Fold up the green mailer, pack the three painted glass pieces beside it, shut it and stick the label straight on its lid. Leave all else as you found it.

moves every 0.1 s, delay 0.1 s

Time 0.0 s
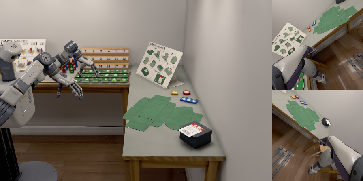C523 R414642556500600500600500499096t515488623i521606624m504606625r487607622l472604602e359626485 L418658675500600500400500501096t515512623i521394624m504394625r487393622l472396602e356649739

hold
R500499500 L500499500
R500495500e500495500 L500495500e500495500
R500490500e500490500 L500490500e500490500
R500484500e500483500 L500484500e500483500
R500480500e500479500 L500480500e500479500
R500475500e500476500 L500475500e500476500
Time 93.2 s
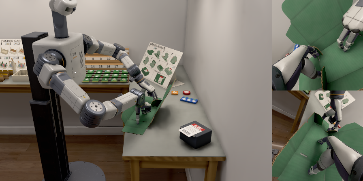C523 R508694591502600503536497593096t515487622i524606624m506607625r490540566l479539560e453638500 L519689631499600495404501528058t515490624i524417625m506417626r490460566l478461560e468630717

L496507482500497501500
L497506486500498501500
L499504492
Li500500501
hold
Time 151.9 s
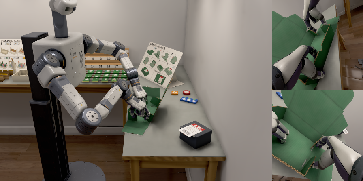C523 R505688583502600506597500475058t515510624i524583626m506584625r490540566l478539559e448652510 L504694624502600498450503587061t515492625i523412625m506420624r490459564l479460558e466625721

R507508523499510501500i501500499
R508508521500508501500t501500500
R507507519500506500500
R506506518
R505505513
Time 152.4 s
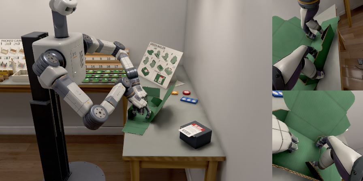C523 R508691592502600505593500463058t514511624i524583625m506584625r490540566l478539559e452654522 L504694624502600498450503587061t515492625i523412625m506420624r490459564l479460558e466625721

R504503506500501500500i500501501
Rt501499500
R501501500
Rt501499500
Rt501499500
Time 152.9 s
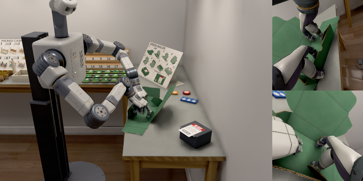C523 R508691594502600505593500462058t515511624i524583626m506584625r490540566l478539559e453655524 L504694624502600498450503587061t515492625i523412625m506420624r490459564l479460558e466625721

Ri499500500
hold
hold
hold
R497501492497498501500i500501500
R492500483495496502500
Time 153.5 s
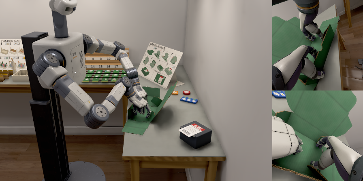C523 R508691594502600504593500463058t516510624i523583626m506584625r490540566l478539559e453655524 L504694624502600498450503587061t515492625i523412625m506420624r490459564l479460558e466625721

R488499473495494502500
R488498469498494501500t500493500i500507500m500506500e489494466
R489497468503494500500t500479499i500521499m500518500e483493458
R490495470508494499500t500474497i500520499m500522500
R492493477514496497500t500484498i500511499
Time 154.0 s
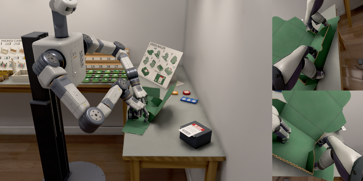C523 R502690580501600504596500472094t516492624i523602625m506600626r490540566l478539559e446652508 L504694624502600498450503587061t515492625i523412625m506420624r490459564l479460558e466625721

R494492484518498496500t500496499i500504499
R496491491521499495500
R497492493521500495500
R497493494521500496500
R497493494521500496500
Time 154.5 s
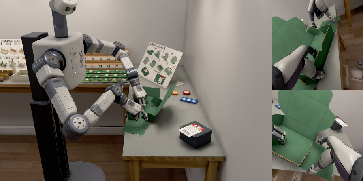C523 R499686576508595532597501474096t516488623i524606624m506607625r490540566l478539559e434652495 L504694624502600498450503587061t515492625i523412625m506420624r490459564l479460558e466625721

R497493495521500495500e468496476
R497493495521500495500
R497493495522500495500
R497494495522500496500
R497494495521500496500
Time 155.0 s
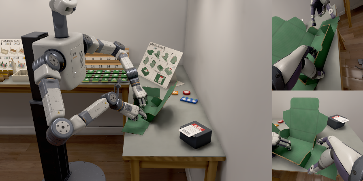C523 R497681575515575564597502475096t516488623i524606624m506607625r490540566l478539559e416651484 L504694624502600498450503587061t515492625i523412625m506420624r490459564l479460558e466625721

R497494495521501496500
R497494495521501495500
R497495496521500495500
R498495497521500495500
R500494498521500495500
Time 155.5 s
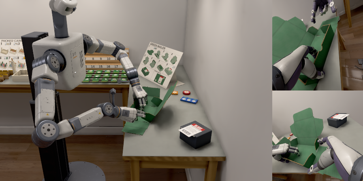C523 R496677574520552583597503475096t516488623i524606624m506607625r490540566l478539559e405651481 L504694624502600498450503587061t515492625i523412625m506420624r490459564l479460558e466625721

R503492501521500495500
R508491506519500495500
R515491513512500497500
R521491518506500498500
R524493521
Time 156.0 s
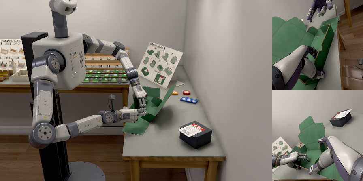C523 R500671578522525594597502476096t516488623i524606624m506607625r490540566l478539559e403656485 L504694624502600498450503587061t515492625i523412625m506420624r490459564l479460558e466625721

R522498519
R515500513
hold
hold
hold
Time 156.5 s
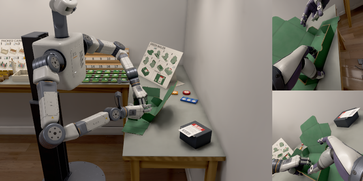C523 R505670583523525594597502476096t516488623i524606624m506607625r490540566l478539559e409659489 L504694624502600498450503587061t515492625i523412625m506420624r490459564l479460558e466625721

hold
R500507502
R498513503
R498517504
R500515502500501501500
R499511504500501502500
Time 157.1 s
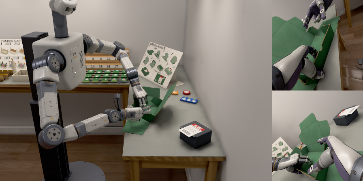C523 R504675584523525594597502476096t516488623i524606624m506607625r490540566l478539559e407661491 L504694624502600498450503587061t515492625i523412625m506420624r490459564l479460558e466625721

R497508506500501503500
R495506509501501503500e497505506
R494505510501501504500e496506507
R493505511501501504500m498499500e495507508
R492506511
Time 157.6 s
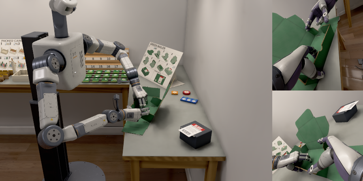C523 R502677587523525594596506474096t516488623i524606624m508607625r490540566l478539559e405664495 L504694624502600498450503587061t515492625i523412625m506420624r490459564l479460558e466625721

R492507510500500503500
R492508508500500502500m497499501
R494509505499499497500m496499501
R497511502498497491500
R500512499497496488500m496500500
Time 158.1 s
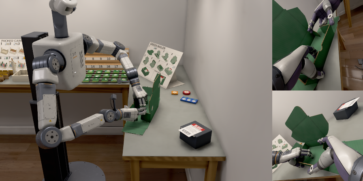C523 R498680591523525594597502475096t516488623i524606624m507605626r490540566l478539559e401667498 L504694624502600498450503587061t515492625i523412625m506419624r490459564l479460558e466625721

R501512498497496488500
R504510497498498492500
R507508497499499496500m496501500
hold
hold
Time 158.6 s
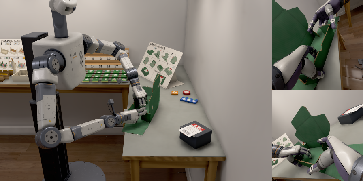C523 R499682590523525594597487479096t516488623i524606624m507604626r490540566l478539559e400668499 L504694624502600498450503587061t515492625i523412625m506419624r490459564l479460558e466625721

Rm495503499
hold
hold
Rm494502499
Rm494502499
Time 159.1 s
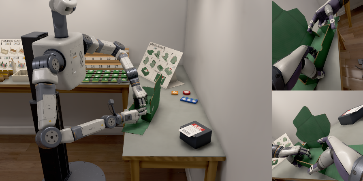C523 R499682590523525594597487479096t516488623i524606624m507606625r490540566l478539559e401668499 L504694624502600498450503587061t515492625i523412625m506419624r490459564l479460558e466625721

R503506498 L499508503
L499503503
Rm494502500 L499497503
L499491502
Rt499501500m493502500 L497484501t500503500i500498500m500494500
